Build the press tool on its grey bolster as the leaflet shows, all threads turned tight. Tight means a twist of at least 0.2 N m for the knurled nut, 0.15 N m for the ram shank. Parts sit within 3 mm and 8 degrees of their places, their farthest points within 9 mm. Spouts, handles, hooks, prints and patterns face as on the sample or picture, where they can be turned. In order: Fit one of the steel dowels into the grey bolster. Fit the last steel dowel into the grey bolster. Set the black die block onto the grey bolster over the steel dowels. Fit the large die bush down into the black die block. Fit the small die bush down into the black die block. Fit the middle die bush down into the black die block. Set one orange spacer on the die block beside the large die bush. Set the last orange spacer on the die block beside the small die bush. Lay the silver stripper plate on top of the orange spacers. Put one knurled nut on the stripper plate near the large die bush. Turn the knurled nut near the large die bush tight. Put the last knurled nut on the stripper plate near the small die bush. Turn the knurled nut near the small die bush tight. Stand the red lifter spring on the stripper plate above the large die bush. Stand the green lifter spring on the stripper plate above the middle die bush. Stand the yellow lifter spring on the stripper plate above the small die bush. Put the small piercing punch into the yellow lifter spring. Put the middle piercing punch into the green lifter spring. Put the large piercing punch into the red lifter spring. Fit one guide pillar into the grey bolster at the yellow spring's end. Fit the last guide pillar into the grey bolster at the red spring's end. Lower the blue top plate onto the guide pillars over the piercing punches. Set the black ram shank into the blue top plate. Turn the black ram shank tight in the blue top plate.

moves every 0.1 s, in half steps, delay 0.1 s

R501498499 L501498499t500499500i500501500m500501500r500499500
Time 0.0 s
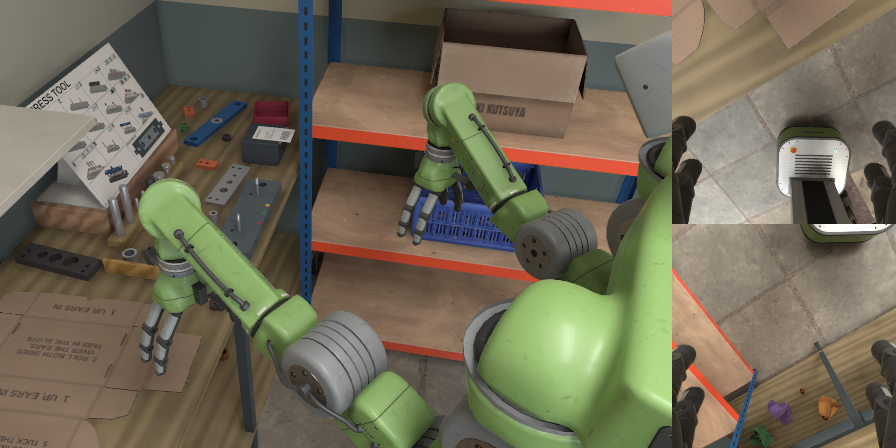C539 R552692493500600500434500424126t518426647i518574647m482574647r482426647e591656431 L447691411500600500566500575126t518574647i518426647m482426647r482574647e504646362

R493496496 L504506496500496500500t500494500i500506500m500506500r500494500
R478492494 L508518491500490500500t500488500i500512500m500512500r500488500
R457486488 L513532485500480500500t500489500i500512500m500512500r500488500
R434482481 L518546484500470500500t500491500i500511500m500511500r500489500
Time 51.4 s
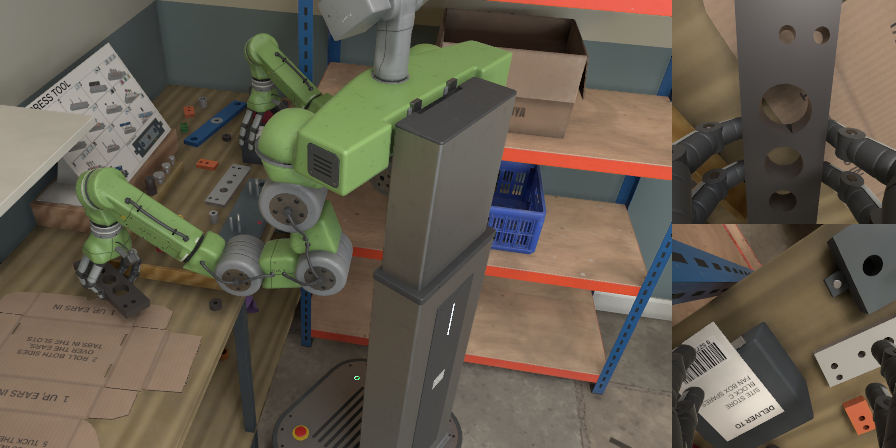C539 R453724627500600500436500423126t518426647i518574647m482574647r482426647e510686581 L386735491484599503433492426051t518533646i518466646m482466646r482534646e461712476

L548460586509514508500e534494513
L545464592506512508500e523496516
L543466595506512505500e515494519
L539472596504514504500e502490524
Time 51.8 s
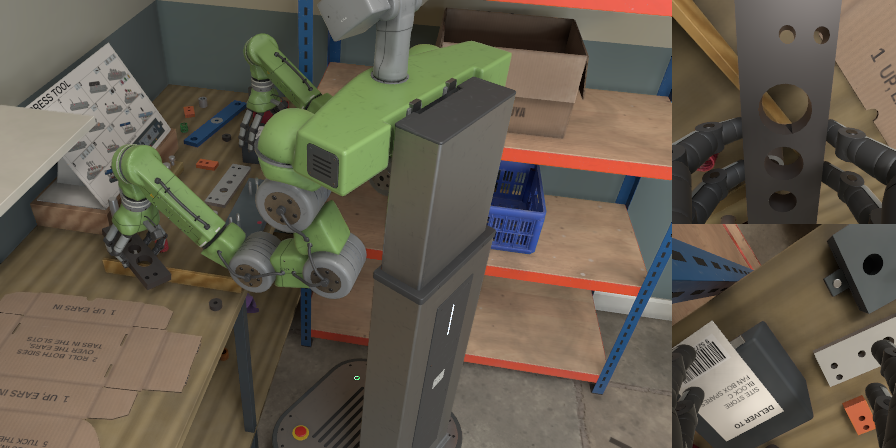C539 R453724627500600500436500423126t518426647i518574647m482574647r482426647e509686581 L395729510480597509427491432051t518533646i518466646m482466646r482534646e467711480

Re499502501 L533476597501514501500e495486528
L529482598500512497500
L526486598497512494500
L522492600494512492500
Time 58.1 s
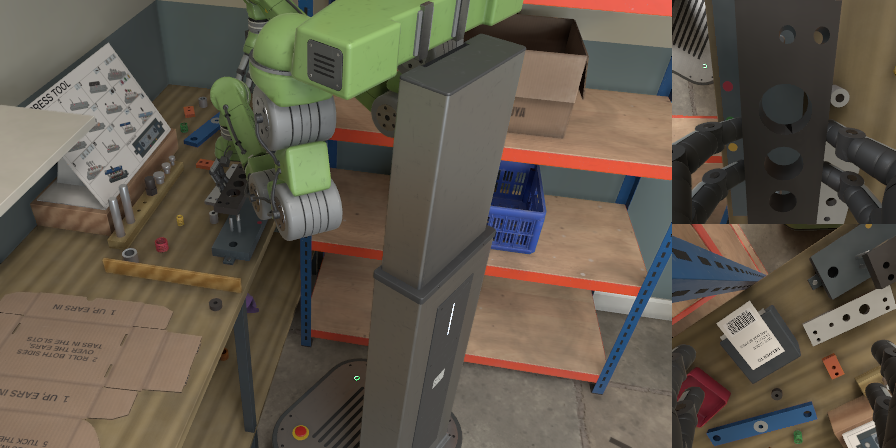C539 R453684628500600500436500423126t518426647i518574647m482574647r482426647e510647581 L442725564500600501402499518051t518534646i518466646m482467646r482534646e475680495

hold
hold
L513490495
L525490494
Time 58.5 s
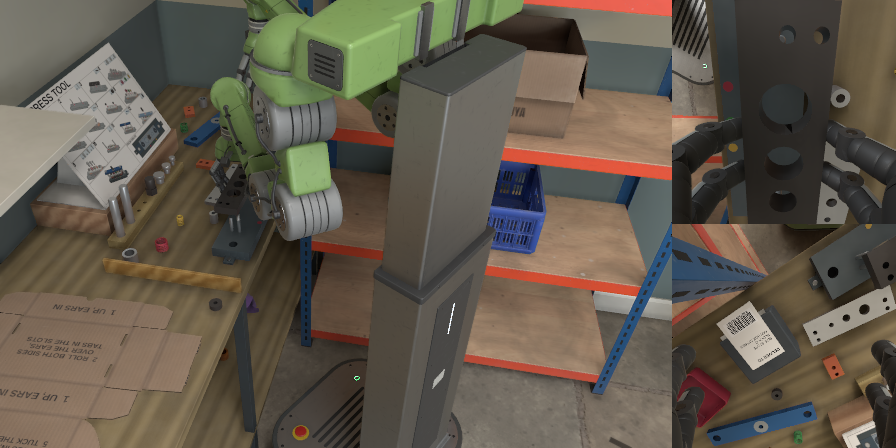C539 R453684628500600500436500423126t518426647i518574647m482574647r482426647e510647581 L443725564500600501402499518051t518534646i518466646m482467646r482534646e475680495

L529492492
L527494492501500499500
L518498495
L507498498
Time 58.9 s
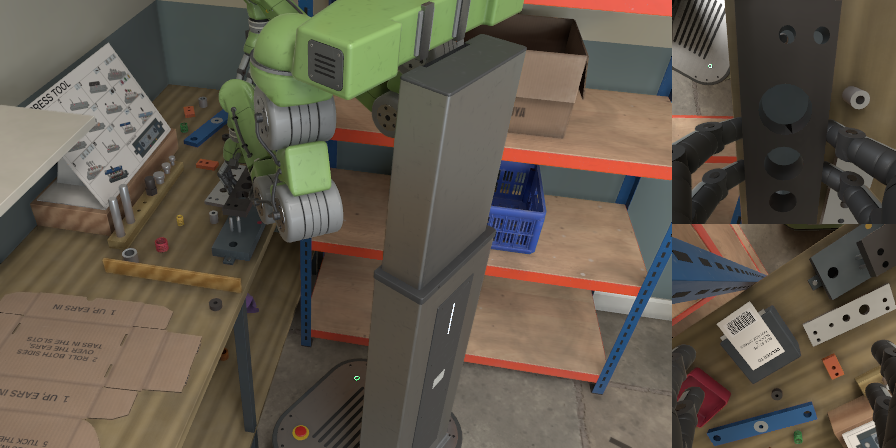C539 R454684628500600500436500423126t518426647i518574647m482574647r482426647e510647580 L448725563500600501402500518051t518533646i518466646m482466646r482534646e477681493

L501502499
L500508497
L501512499
L501512499
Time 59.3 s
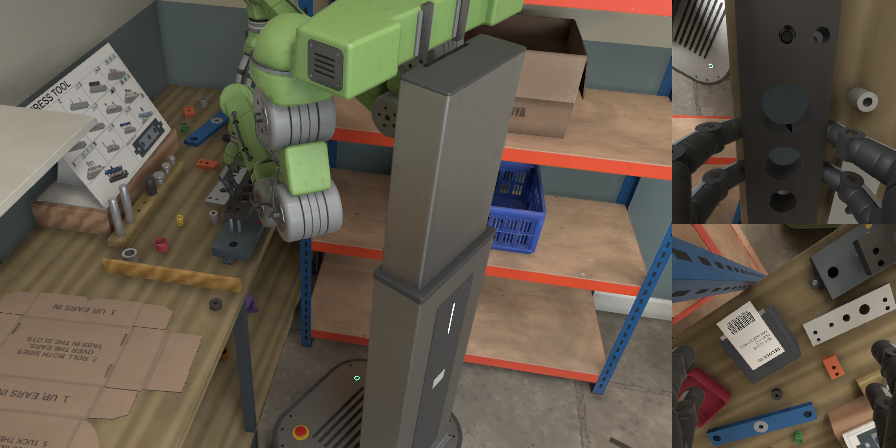C539 R453684628500600500436500423126t518426647i518574647m482574647r482426647e510647581 L448729563500600501402500518051t518534646i518466646m482467646r482534646e477683493

L503508497
L503504497
L501498499
hold
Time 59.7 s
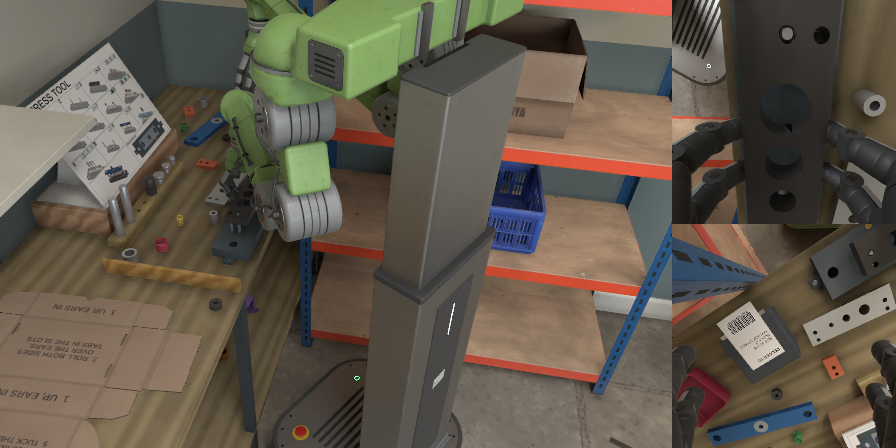C539 R453684628500600500436500423126t518426647i518574647m482574647r482426647e510647581 L448732563500600501402500518051t518533646i518466646m482467646r482534646e477685492

hold
hold
L503498497
L503504497
L503508497
